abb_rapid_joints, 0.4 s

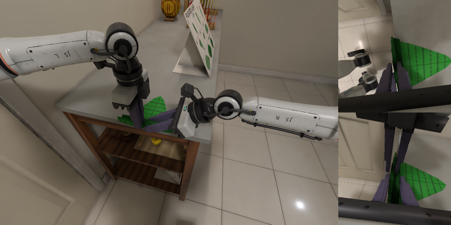R joints 80 26 -95 99 -82 28 -23, 457 130 17, 9 82 -57, 100 -10 1, 29. L joints 94 40 -90 104 -87 92 -32, 449 166 30, 0 0 -100, 100 -9 0, 15. Torso joints 237. Base. Head 10 46. Camera 149 14 407, 69 12 -72, 17 -99 0
T_ROB_R: MoveAbsJ [79.9,26.3,-95.0,98.7,-82.2,28.4,-23.0], vmax, fine, tool0;
T_ROB_R: g_MoveTo 29.1;
T_ROB_L: MoveAbsJ [93.6,40.1,-89.6,103.7,-86.6,92.2,-31.7], vmax, fine, tool0;
T_ROB_L: g_MoveTo 14.5;
Set_torso [236.6];
Set_base [0.0,0.0,0.0];
Set_head [9.7,45.8];

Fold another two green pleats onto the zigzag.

T_ROB_R: MoveAbsJ [79.9,26.3,-94.9,98.7,-82.1,28.5,-23.0], vmax, fine, tool0;
T_ROB_R: g_MoveTo 28.3;
T_ROB_L: MoveAbsJ [93.6,40.1,-89.5,103.8,-86.6,92.2,-31.7], vmax, fine, tool0;
T_ROB_L: g_MoveTo 14.7;
